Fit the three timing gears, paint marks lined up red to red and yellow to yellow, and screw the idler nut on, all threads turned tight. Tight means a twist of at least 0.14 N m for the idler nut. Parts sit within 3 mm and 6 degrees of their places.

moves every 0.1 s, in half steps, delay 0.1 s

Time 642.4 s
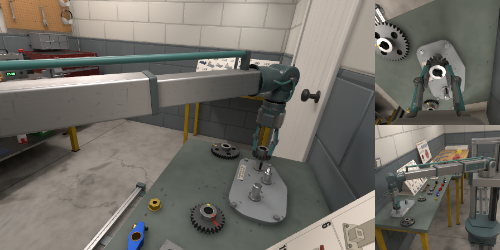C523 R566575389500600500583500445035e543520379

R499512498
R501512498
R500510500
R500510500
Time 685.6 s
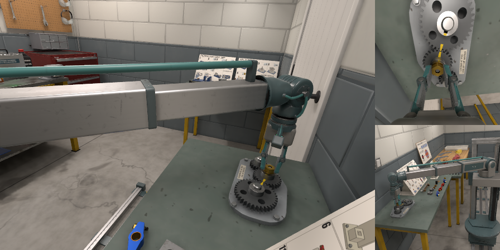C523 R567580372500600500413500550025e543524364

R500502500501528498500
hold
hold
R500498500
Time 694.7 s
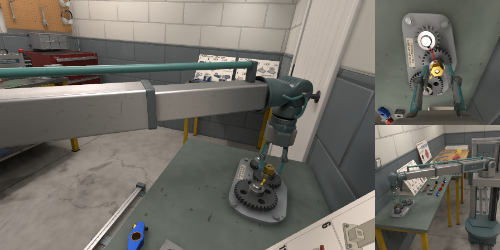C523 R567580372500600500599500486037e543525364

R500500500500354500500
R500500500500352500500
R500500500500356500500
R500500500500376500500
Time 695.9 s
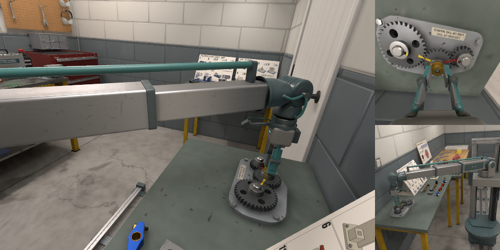C523 R567580372500600500518500598025e543525364

R500500500500524500500
R500498500500552500500
R500498500500592500500
R500498500500620500500
R500498500500638500500
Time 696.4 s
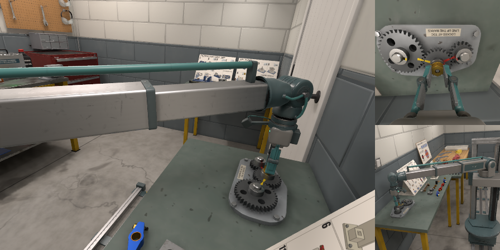C523 R567580372500600500543500590025e543525364

R500498500500644500500
R500498500500646500500
R500498500500648500500
R502498501501648498500
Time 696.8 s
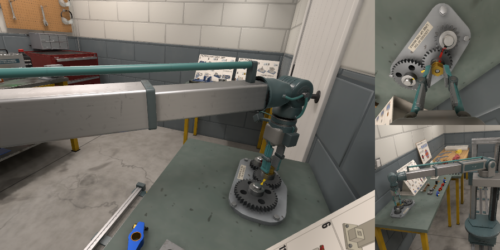C523 R567580372500600500596500530025e543525364

R502498501501648498500
R502498501500646500500
R502498501500646500500
R502498501501648498500
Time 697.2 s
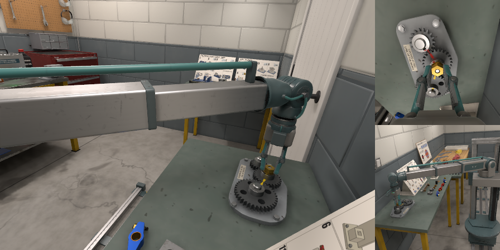C523 R567580372500600500584500446025e543525364

R502498501501648498500
R502498501501648498500
R502498501500646500500
R502498501500646500500
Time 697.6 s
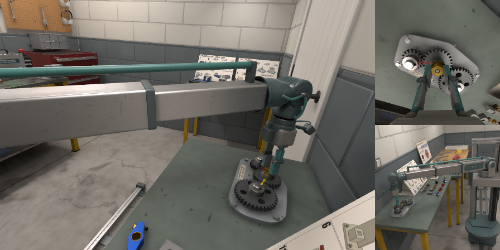C523 R567580372500600500512500401025e543525364

R502498499501648498500
R502498499501648498500
R502498499501648498500
R502498499500646500500
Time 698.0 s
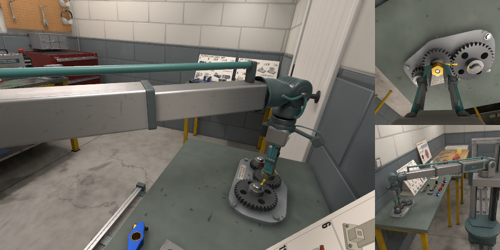C523 R567581373500600500432500427025e543525364

R502498499500646500500
R502498499500648500500
R501498498500644500500
R501498498500624500500
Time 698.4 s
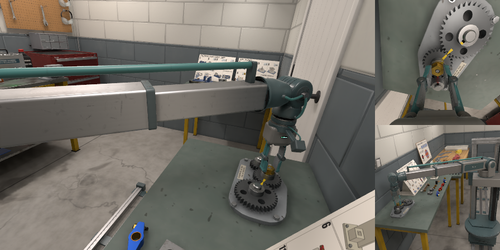C523 R567581373500600500400500505025e543525364

R501498498500596500512
R501498498500558500500
hold
hold
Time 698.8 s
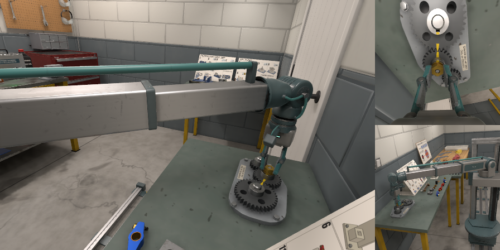C523 R567581373500600500422500563027e543525364

hold
hold
R500502500500496500500
R500502500500476500500
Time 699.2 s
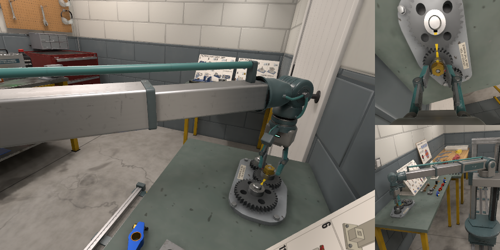C523 R567580372500600500424500565037e543525364

R500500500500450500500
R500500500500414500500
R500500500500386500500
R500500500500368500500
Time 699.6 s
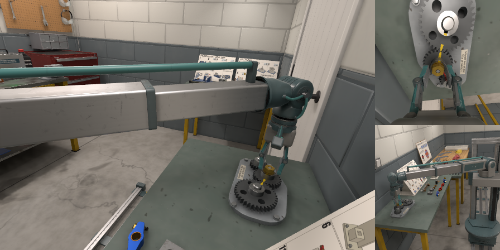C523 R567580372500600500407500537037e543525364

R500500500500362500500
R500500500500360500500
R500500500500358500500
R500500500500358500500
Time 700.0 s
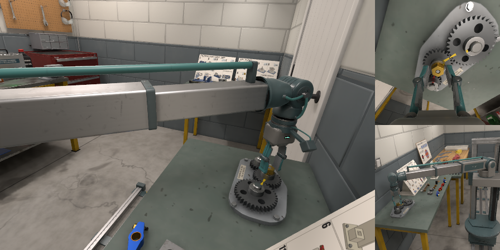C523 R567580372500600500410500457037e544525364

R500500500500358500500
R500500500500360500500
R500500500500360500500
R500500500500360500500
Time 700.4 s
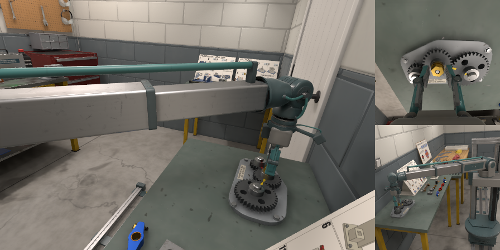C523 R567581372500600500471500404037e544525364

R500500500500358500500
R500500500500358500500
R500500500500358500500
R500500500500360500500
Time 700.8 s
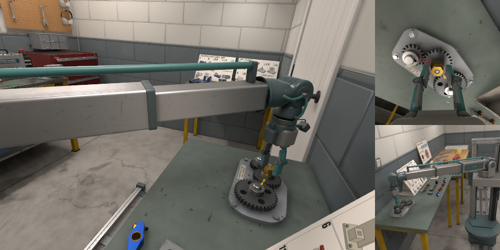C523 R567581372500600500552500415037e544525364

R500500500501360498500
R500500500501360498500
R500500500500362500500
R500500500498382499500
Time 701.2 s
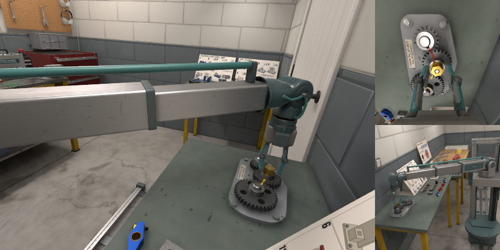C523 R567581372500600501598500481037e543525364

R500500500498408499476
R499500502500446500500
R500500500500474500500
R500500500
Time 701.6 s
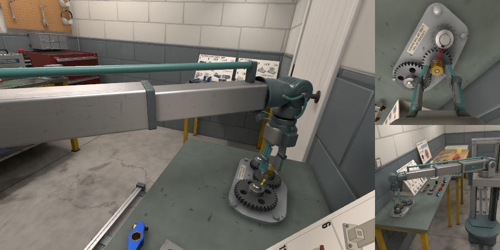C523 R567581372500600500595500532035e543525364

hold
hold
hold
hold
R502500501500524500500
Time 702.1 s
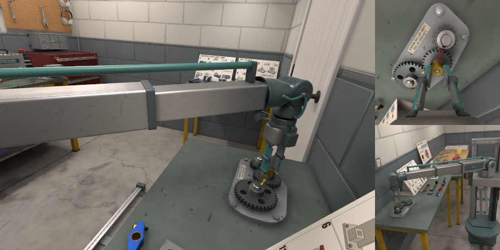C523 R567581372500600500594500533025e543525364

R502500501500550500500
R502500501500588500500
R502500501501614498500
R502500501501632498500
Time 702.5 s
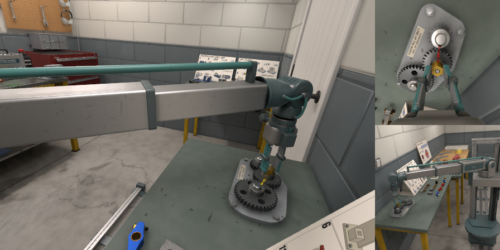C523 R567581372500600500600500510025e543525364

R502500501500638500500
R502500501500640500500
R502500501500640500500
R502500501501642498500
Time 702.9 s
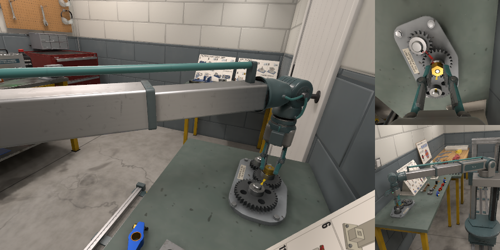C523 R567581372500600500577500436025e543525364

R502500501501642498500
R502500501501642498500
R502500499500640500500
R502500499500640500500
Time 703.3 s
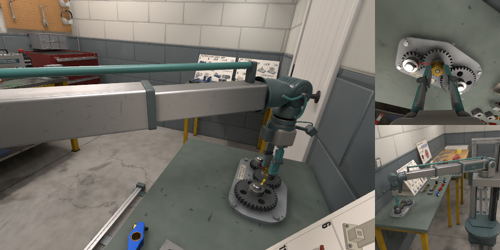C523 R567581372500600500504500400025e543525364

R502500499501640498500
R502500501501640498500
R502500501501640498500
R502500501500640500500
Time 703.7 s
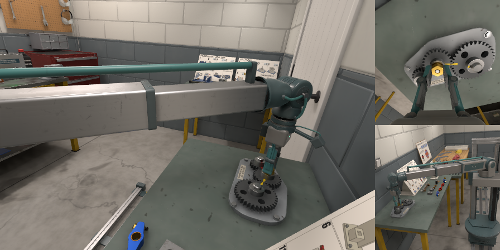C523 R567581372500600500429500429025e543525364

R502500499500640500500
R502500499500640500500
R502500499501636498500
R502500499501618498500
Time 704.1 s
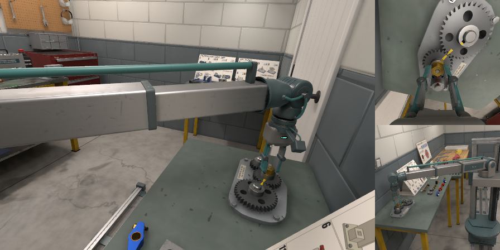C523 R567581372500600500400500504025e543525364

R502500499500594500500
R502500499500568500500
R502500501500548500500
R502500501500528500500
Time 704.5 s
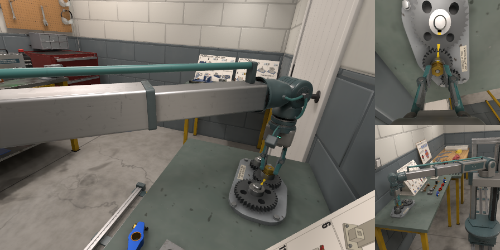C523 R567581372500600500420500560025e543525364

hold
R500500500500496500500
hold
hold
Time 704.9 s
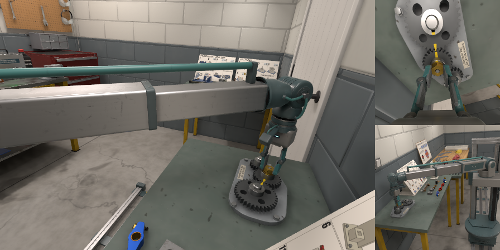C523 R567581373500600500427500568026e544525364

hold
hold
R500500500500500500522
hold
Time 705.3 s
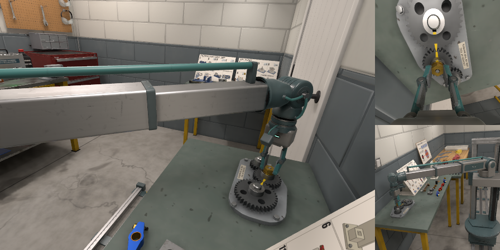C523 R567581373500600500425500566025e544525364

hold
hold
hold
hold
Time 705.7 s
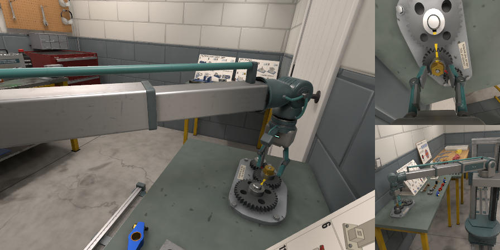C523 R567581373500600500425500566048e544525364

R500496500
R500482500
R498462499
R494434498
R487412494
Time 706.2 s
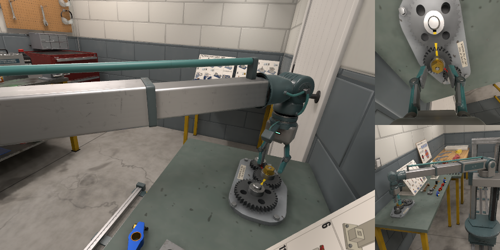C523 R567577373500600500425500566048e544523364

R468398488
R449398482
R430410477
R426428475
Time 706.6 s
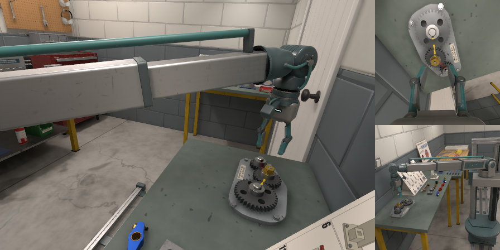C523 R561560370500600500425500566048e539509362

R437450479
R457468485
R477484493
hold
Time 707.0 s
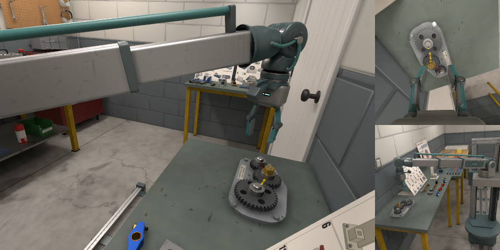C523 R551551367500600500425500566048e528500359

R498498499
hold
hold
hold
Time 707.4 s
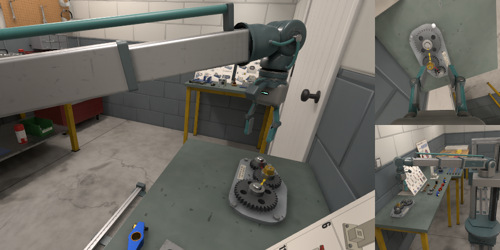C523 R550551367500600500425500566048e527499358

hold
hold
hold
hold
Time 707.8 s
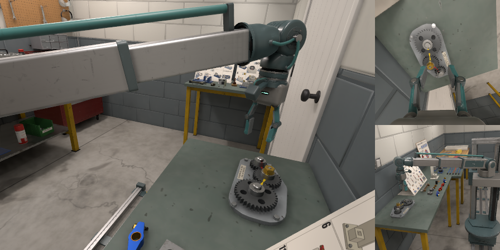C523 R550551367500600500425500566048e527499358

done
